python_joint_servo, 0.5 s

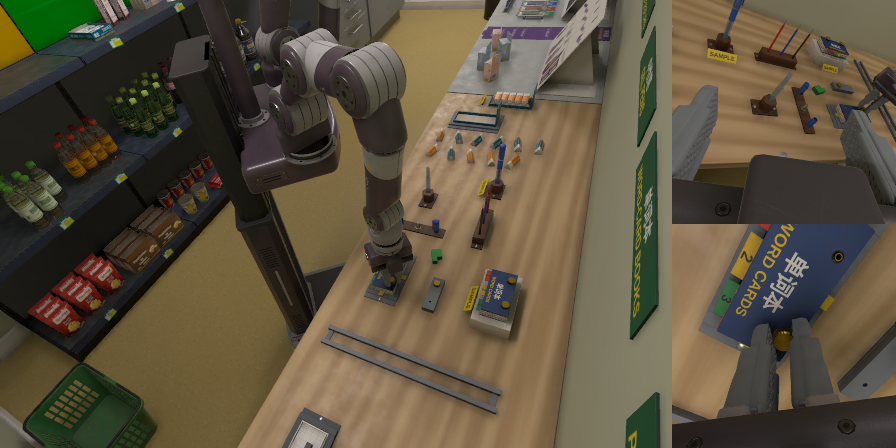R joints 68 41 31 116 -5 -7 25, 163 -431 46, 1 1 -100, 100 4 1, 15. L joints 26 14 52 129 -86 -73 5, 298 66 258, 41 -87 -29, -81 -49 33, 94. Torso joints 835. Base. Camera 39 -976 813, 3 71 -71, 96 -22 -17
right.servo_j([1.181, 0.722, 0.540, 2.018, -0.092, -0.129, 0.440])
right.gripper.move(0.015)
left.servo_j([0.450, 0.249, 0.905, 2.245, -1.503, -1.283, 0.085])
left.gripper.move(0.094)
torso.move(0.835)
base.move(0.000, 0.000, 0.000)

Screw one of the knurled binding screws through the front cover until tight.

right.servo_j([1.178, 0.762, 0.473, 2.059, -0.054, -0.142, 1.620])
right.gripper.move(0.009)
